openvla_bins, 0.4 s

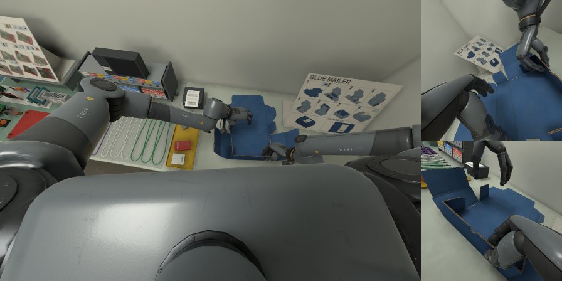R 286 86 734, -27 55 79, -26 -83 49, 0, tips 17 37 123, 24 53 124, 6 49 121, -13 49 121. L 147 -83 723, 16 34 93, -94 35 3, 83, tips 17 1 124, 28 -96 125, 6 -101 124, -17 -100 121. Base. Head -3 69. Camera 1568, 0 -36 -93

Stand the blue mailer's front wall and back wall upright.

129 128 127 128 128 128 0 128 128 128 128 129 128 128 127 127 128 128 128 102 105 145 117 142 184 184 128 123 128 128 132 128 128 133 128 129 133 128 128 128 128 128 128
